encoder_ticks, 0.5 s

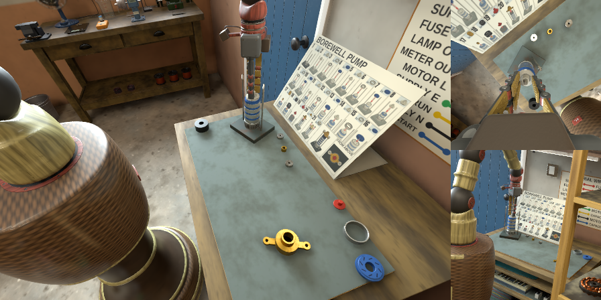R joints 8 21 26 86 0 46 43, 633 -85 179, 1 0 -100, -78 -63 0, 28. Torso joints 299. Base. Camera 218 -561 555, 36 59 -72, 81 -58 -8
2141,2284,2348,3026,2049,2575,2537,28,299,0,0,2048

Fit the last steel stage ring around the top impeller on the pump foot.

2141,2275,2340,3025,2049,2594,2537,67,299,0,0,2048
